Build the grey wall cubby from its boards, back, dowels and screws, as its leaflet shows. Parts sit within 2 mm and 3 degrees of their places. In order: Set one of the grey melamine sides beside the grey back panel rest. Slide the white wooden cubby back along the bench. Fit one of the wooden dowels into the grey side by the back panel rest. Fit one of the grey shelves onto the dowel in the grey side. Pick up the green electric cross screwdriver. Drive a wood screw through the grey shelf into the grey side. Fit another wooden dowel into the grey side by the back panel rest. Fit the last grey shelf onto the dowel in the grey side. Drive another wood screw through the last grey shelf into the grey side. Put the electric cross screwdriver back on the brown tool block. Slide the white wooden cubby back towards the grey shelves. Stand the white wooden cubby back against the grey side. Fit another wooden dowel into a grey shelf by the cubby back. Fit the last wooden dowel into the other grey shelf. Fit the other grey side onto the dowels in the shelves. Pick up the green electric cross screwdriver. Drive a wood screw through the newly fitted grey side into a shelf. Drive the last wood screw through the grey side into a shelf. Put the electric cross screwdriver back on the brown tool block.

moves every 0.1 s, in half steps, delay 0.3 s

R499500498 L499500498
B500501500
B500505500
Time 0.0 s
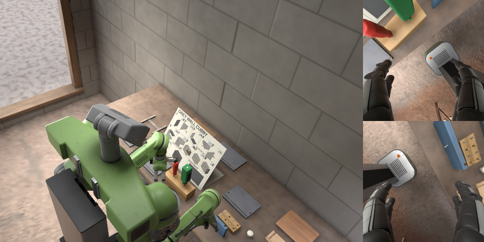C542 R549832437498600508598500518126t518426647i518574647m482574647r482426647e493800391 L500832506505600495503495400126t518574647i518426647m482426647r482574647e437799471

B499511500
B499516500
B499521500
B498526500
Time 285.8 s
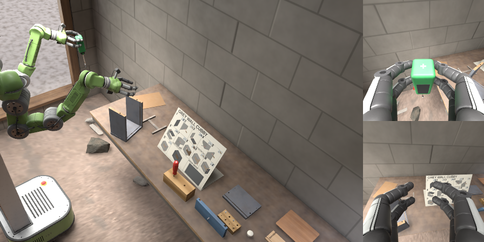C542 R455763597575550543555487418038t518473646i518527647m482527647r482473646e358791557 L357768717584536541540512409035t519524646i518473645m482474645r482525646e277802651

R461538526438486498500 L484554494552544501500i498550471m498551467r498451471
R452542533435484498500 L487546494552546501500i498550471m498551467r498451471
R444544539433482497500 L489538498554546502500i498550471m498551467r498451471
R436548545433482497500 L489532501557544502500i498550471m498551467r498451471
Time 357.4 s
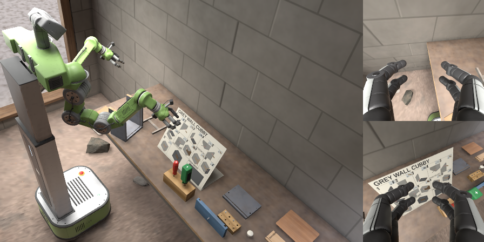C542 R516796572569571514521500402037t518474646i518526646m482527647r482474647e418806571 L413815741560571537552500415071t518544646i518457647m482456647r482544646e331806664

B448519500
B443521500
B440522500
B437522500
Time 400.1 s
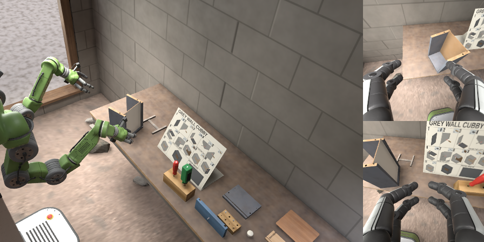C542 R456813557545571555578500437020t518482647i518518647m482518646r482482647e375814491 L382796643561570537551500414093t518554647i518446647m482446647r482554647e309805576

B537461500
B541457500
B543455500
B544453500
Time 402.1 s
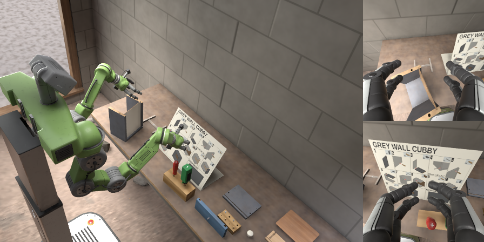C542 R528814551544571555578500437020t518482647i518518647m482518646r482482647e446814484 L453796636561571537551500414093t518554647i518446647m482446647r482554647e380805570

hold
R540500469502502501500
R582502436503502503500
R599504419503502503500
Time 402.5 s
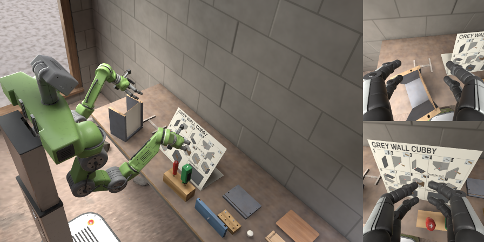C542 R528813551544571555578500437020t518482647i518518647m482518646r482482647e446814484 L454796636561571537551500414093t518554647i518446647m482446647r482554647e380805570

R599508414503504503500
R586510416502506501500
R575512420500506500500
R563518425498506499500
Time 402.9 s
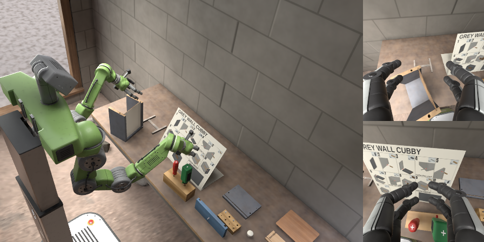C542 R542814540544571556577503436020t518482647i518518647m482518646r482482647e454812483 L454796636561571537551500414093t518554647i518446647m482446647r482554647e380805570

R552526428498506499500
R543536432497506497500e520514480 Le502498501
R539544433497506497500
R536554431497508497500
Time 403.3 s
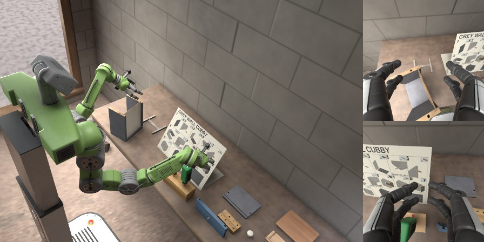C542 R560817523545571555575504434020t518482647i518518647m482518646r482482647e465809478 L454796636561570537551500414093t518554647i518446647m482446647r482554647e380805570

R535560430497508497500
R539572428496508499500
R546578423496508499500
R552586418497508497500
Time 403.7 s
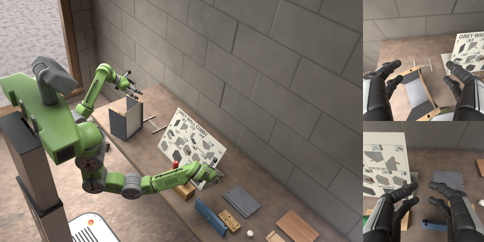C542 R570827508547571552572502430020t518482647i518518647m482518646r482482647e468812473 L454796636561571537551500414093t518554647i518446647m482446647r482554647e380804570

R557590417496508499500
R558584421497508500500
R555572431497508500500
R531542458
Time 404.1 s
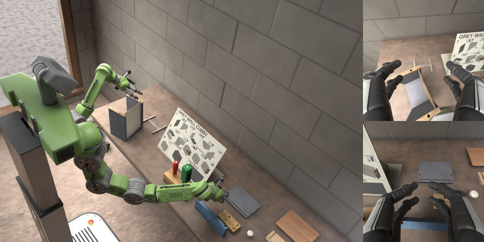C542 R580845491550572548568501427020t518482647i518518647m482518646r482482647e473813468 L454796636561570537551500414093t518554647i518446647m482446647r482554647e380805570

R507512485
hold
hold
R497496503
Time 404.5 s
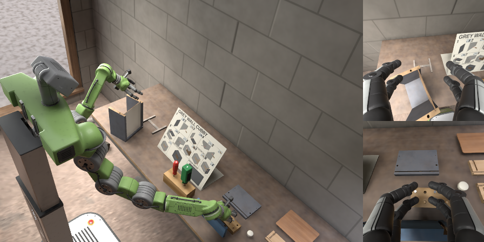C542 R592860477551573545566501424020t518482647i518518647m482518646r482482647e483810462 L454796636561571537551501414093t518554647i518446647m482446647r482554647e380805570

hold
R500498503
R499498504
hold
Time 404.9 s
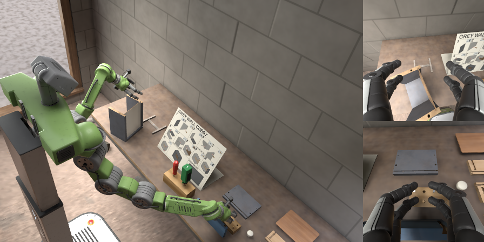C542 R591860477552573544565500424020t518482647i518518647m482518646r482482647e483811462 L454796636561570537551500414093t518554647i518446647m482446647r482554647e380805570

hold
hold
hold
hold
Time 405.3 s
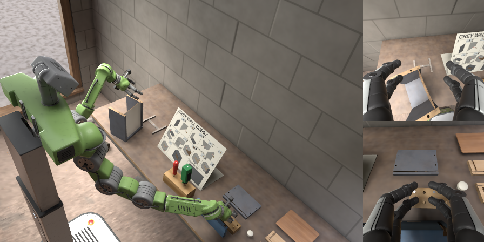C542 R592860477552573544565500424020t518482647i518518647m482518646r482482647e483811463 L454796636561571537551501414093t518554647i518446647m482446647r482554647e380805570

hold
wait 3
R497518497
R498538496
R498540496
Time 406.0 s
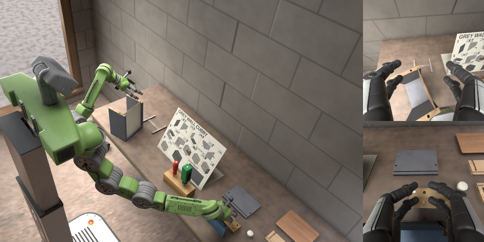C542 R592860477552573544565500424020t518482647i518518647m482518646r482482647e483811463 L454796636561571537551501414093t518554647i518446647m482446647r482554647e380805570

R497532497501502498500
R496516499
hold
hold
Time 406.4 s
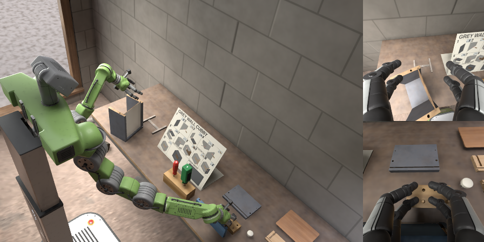C542 R592867477552573544565500424020t518482647i518518647m482518646r482482647e484811462 L454796636561571537551501414093t518554647i518446647m482446647r482554647e380805570

R497498500
Rt500503500i500497500m500498500r500503500
Rt500505500i500495500m500495500r500505500
Ri500495500r500505500
Rt500505500i500495500m500495500r500505500
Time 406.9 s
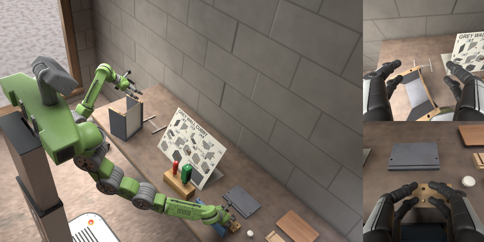C542 R592869477552573544564500423020t518482647i518518647m482518646r482482647e484812462 L454796636561571537551500414093t518554647i518446647m482446647r482554647e380805570

Rt500505500i500495500m500495500r500505500
Rt500505500i500495500m500495500r500505500
Rt500505500i500495500m500495500r500506500
Rt500505500i500495500m500500499r500501500
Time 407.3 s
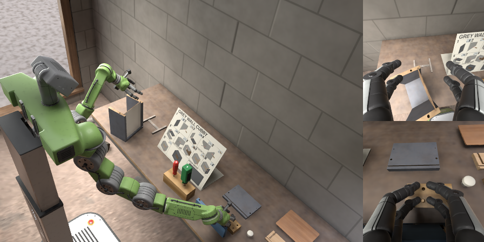C542 R592869477552573544564500423010t518487647i518513647m482513646r482487647e484812462 L454796636561571537551501414093t518554647i518446647m482446647r482554647e380805570

Rt500501500i500498499m500497499r500503499
Rt500503498i500494497m500492497r500508496
Rt500506496i500490494m500487495r500513494
Ri500490495m500487495r500513494
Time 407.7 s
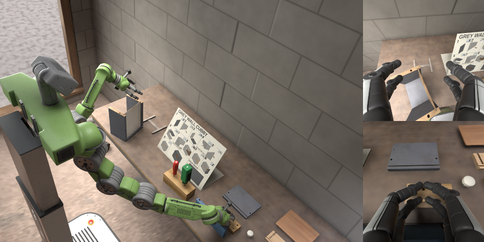C542 R592869477552573544564500423000t518493647i518508647m482511647r482490648e484812462 L454796636561571537551500414093t518554647i518446647m482446647r482554647e380805570

Rt500501500i500497499m500494498r500506498
Rt500501500
hold
hold
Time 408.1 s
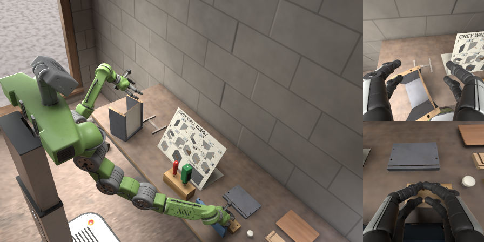C542 R592869477552573544564500423000t518494646i518506645m482509647r482491647e484812462 L454796636561571537551501414093t518554647i518446647m482446647r482554647e380805570

R496496499
hold
hold
hold
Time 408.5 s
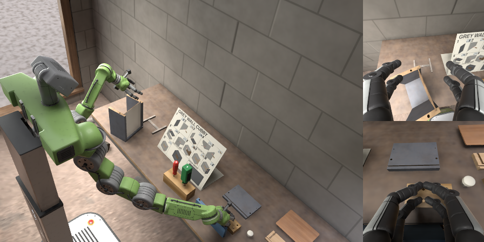C542 R592869477552573544564500423000t518493646i518506646m482510647r482490647e484812462 L454796636561571537551500414093t518554647i518446647m482446647r482554647e380805570

hold
hold
hold
R497478500 L450504521
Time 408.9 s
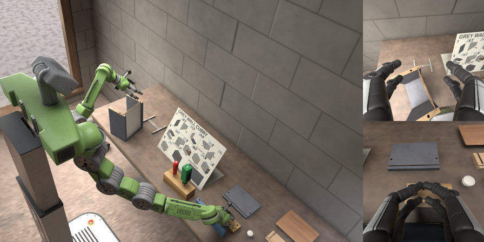C542 R592869477552573544564500423000t518493646i518506646m482510647r482490647e483812462 L454796636561571537551501414093t518554647i518446647m482446647r482554647e380805570

R496456502 L402506542500498497500
R493442505500498500500 L375504556500498494500
R489438509500494500500 L370498562502496494500
R482432530501484498500 L375484571504492493500e463496524
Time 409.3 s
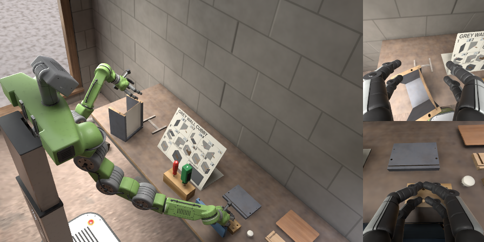C542 R592868476552573544564500423000t518493646i518506646m482510647r482490647e483812462 L451796638561571537551501414093t518554647i518446647m482446647r482554647e378805570

R472428550503474500500 L386468576507490492500e473492540
R462424568503468500500e501486514 L423446571508486491500e485482545
R456422578503466500500e500494518 L467428559509482489500e499476541
R450424581503468500500e502498510 L510416546512480489500e514472536
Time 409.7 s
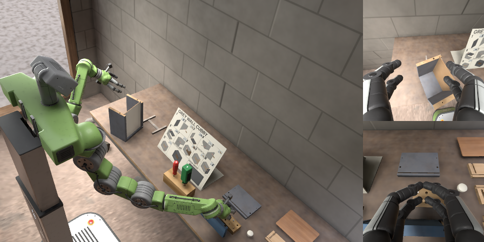C542 R590854479550572547568500427000t518493646i518506646m482510647r482490647e482810463 L424795651563567540554499416093t518554647i518446647m482446647r482554647e369805571

R447424586503470500500 L539408534515480489500
R441428589503472500500 L555412522515480489500
R438432592502474501500 L558418516513480488500
R433436595502478501500 L545436515513482488500
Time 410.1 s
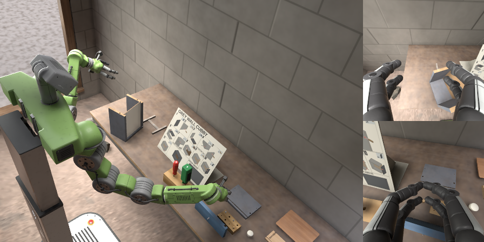C542 R580838496539571558583500445000t518493646i518506646m482510647r482490647e481808467 L415781665563559551563500423093t518554647i518446647m482446647r482554647e367800581

R429440600503480500500 L527454515512484489500
R425444605501482498500 L501474514509488489500
R422448605500486500500 L480490514506492490500
R417452608502488501500 L479498509
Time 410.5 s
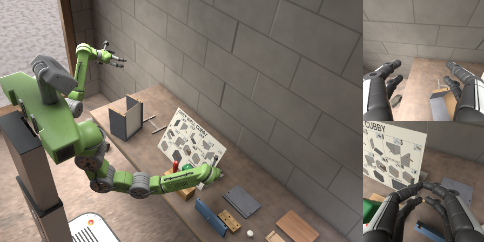C542 R567823516528571565592500460000t518493646i518506646m482510647r482490647e477806474 L426764670559549565573501432093t518554647i518446647m482446647r482554647e374795585

R416456609503490500500 L490500502501498498500
R416464609500492500500
R414470611
R413474610500496500500
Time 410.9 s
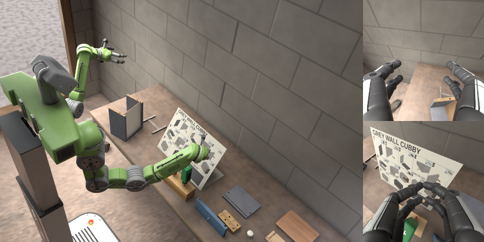C542 R550812539522571567595499469000t518493646i518506646m482510647r482490647e470805482 L424761673557542570578500437093t518554647i518446647m482446647r482554647e374796586

R411476611 L500498497
R410482610
R410486610500498500500
R410490607
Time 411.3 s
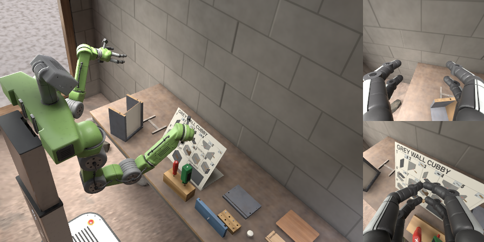C542 R532805563520571567596498473000t518493646i518506646m482510647r482490647e463805491 L424761673557542571578500437093t518554647i518446647m482446647r482554647e374796585

R410494607500498500500
R411496608
R414500605500498500500e477494560 Le502498501
R415502604500496500500
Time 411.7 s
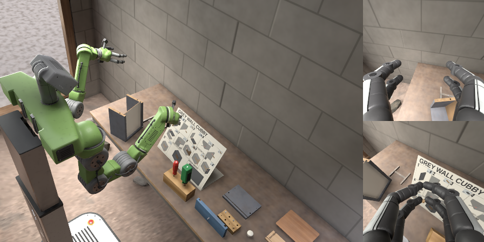C542 R512802587520571567596498474000t518493646i518506646m482510647r482490647e456803501 L424761673557542571578500437093t518554647i518446647m482446647r482554647e374796585

R416504602502496501500
R419506599502494501500
R420510595500492500500
R426512592500492500500
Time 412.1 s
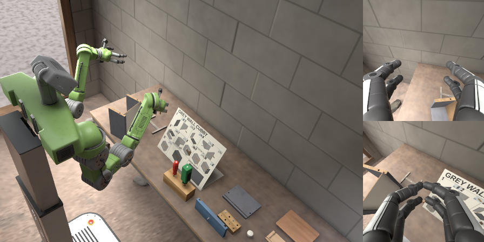C542 R493803611519572567597498475000t518493646i518506646m482510647r482490647e450801514 L424761673557542571578500437093t518554647i518446647m482446647r482554647e374796585

R428512589502492501500
R432512584502490501500
R436514582502488501500
R440514578503488503500
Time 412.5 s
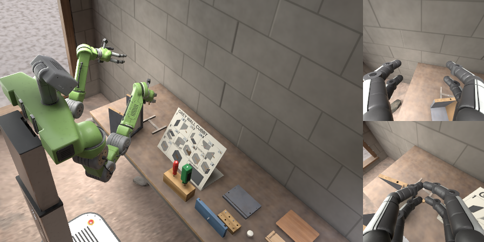C542 R475805633515573567598498480000t518493646i518506646m482510647r482490647e444796526 L424761673557542571578500437093t518554647i518446647m482446647r482554647e374796585

R447514568503488503500
R470508538502492501500
R492500509
R504498495
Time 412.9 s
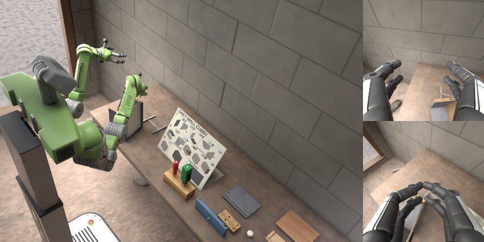C542 R460808652509573567599499488000t518493646i518506646m482510647r482490647e440788538 L424761674557542571578500437093t518554647i518446647m482446647r482554647e374796585

hold
hold
hold
hold
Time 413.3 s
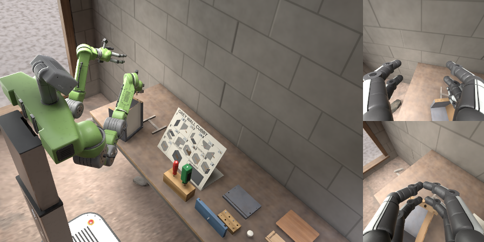C542 R456810658506573568600500491000t518493646i518506646m482510647r482490647e439785542 L424761674557542571578500437093t518554647i518446647m482446647r482554647e374796585

hold
R501498496
R504498493
hold
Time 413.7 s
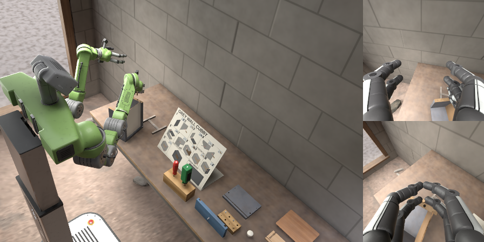C542 R456810658506573568600500491000t518493646i518506646m482510647r482490647e439786542 L424761674557542571578500437093t518554647i518446647m482446647r482554647e374796585

L501498496
hold
hold
hold
